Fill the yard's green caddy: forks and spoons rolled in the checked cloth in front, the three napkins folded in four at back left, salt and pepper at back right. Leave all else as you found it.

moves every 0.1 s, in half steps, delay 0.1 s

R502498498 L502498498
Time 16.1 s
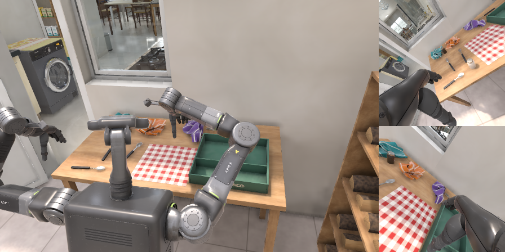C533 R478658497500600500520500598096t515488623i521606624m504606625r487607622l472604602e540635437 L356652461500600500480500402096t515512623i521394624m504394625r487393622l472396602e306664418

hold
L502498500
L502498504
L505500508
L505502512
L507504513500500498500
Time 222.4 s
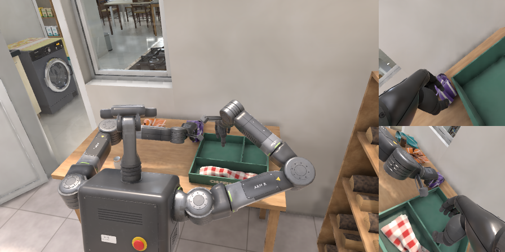C533 R525670488500600500486500599051t515514624i521579625m504579626r487580622l473582609e578653411 L495701541515589543470546416011t515472624i515435626m507456574r490460566l479461560e401659497

L496522502
L496520502
L498518502
L498514500
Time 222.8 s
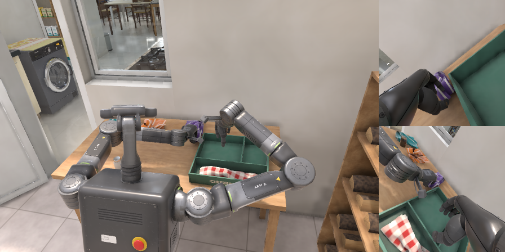C533 R525670488500600500486500599051t515514624i521579625m504579626r487580622l473582609e578653411 L495705542515589543470546416011t515472624i515435626m507456574r490460566l479461560e401661497

L498508502
L498500504
L499500506
L499500506t500501500
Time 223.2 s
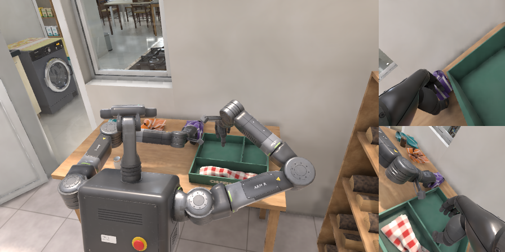C533 R525670488500600500486500599051t515514624i521579625m504579626r487580622l473582609e578653411 L495707542515589543470546416010t515471624i515435626m507456574r490460566l479461560e401663497

hold
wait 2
L498498500t500499500i500503499
Lt500493499i501509498m500501499r500500499l500500499
L498498502t501484496i502517495m500500497r500500497l500500497
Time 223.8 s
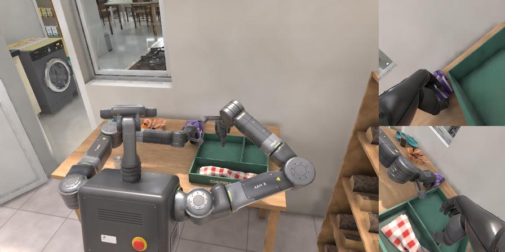C533 R525670488500600500486500599051t515514624i521579625m504579626r487580622l473582609e578653411 L495707543515589543470545416009t515470624i515437625m507456574r490460566l479461560e401663497

L500496502500500500500t502476491i504524490l501500497
Lt503476490i504522490m500500497r500500497
L500496500m500500497r500500497l501499497
L498496502m500500497
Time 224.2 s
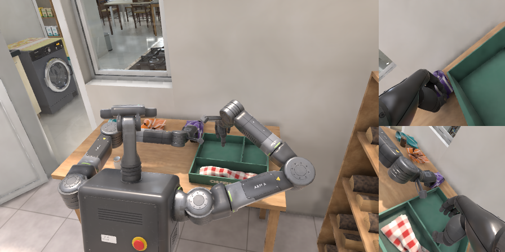C533 R525670488500600500486500599051t515514624i521579625m504579626r487580622l473582609e578653411 L496707544515589543470545416000t515458621i520450622m507456571r490460563l479461557e402663497

Lt503481492i502518491m500500497r500500497
Lt504480491i503519490m500500497r500500497l500500498
Li503520490m500500497l500500498
Lt504480491m500500497r500499497l500500498
